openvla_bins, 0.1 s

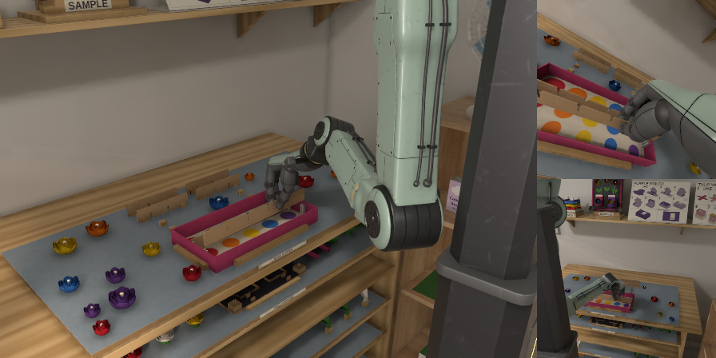R 24 56 1255, -15 88 45, -53 -46 72, 0, tips 19 49 148, 31 64 150, 8 69 148, -14 52 67. Base. Camera 1506, 0 -91 -41

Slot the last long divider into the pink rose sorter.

128 130 129 129 128 127 0 128 128 128 128 128 128 128 128 128 128 128 128 128 128 128
